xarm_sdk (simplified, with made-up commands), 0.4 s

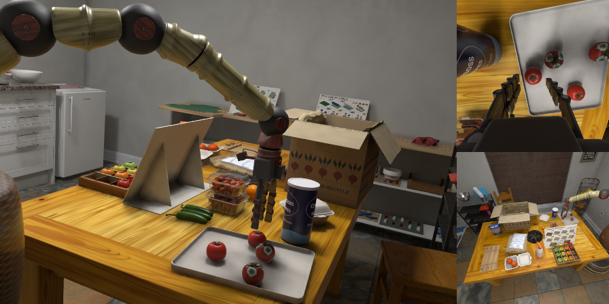R 716 -362 874, -1 0 -100, -96 -27 1, 62. Base. Camera -201 -967 1302, 76 62 -22, 65 -76 11
arm.set_servo_cartesian([716.4, -361.8, 873.5, 179.6, 0.2, -74.3])
arm.set_gripper_position(402)
base.move(0.0, 0.0, 0.0)

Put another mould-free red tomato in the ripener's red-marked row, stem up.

arm.set_servo_cartesian([714.2, -362.5, 852.5, 179.6, 0.2, -74.3])
